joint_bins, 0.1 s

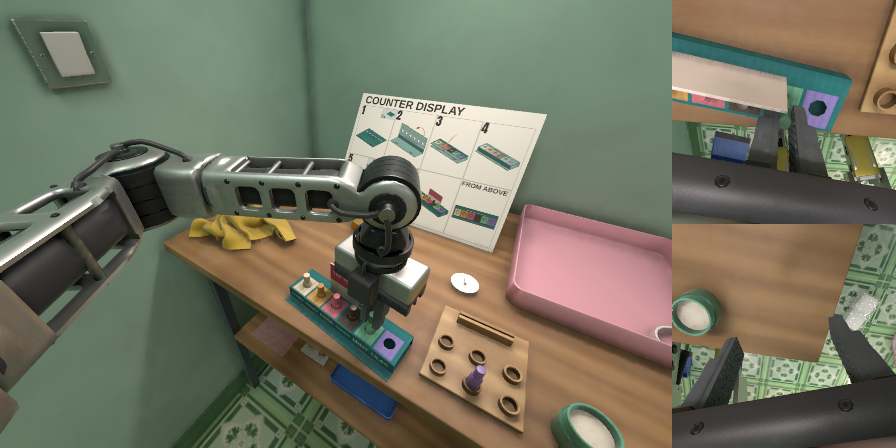R joints 99 87 -84 127 -80 101 -144, 309 -345 125, 0 1 -100, 10 -100 -1, 76. L joints 87 24 -86 110 -92 93 -119, 372 38 60, 0 0 -100, -42 -91 0, 10. Torso joints 334. Base. Camera 124 24 403, 78 22 -59, 27 -96 0

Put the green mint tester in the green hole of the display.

128 128 128 128 128 128 128 175 127 128 127 128 127 127 128 1 128 128 128 128
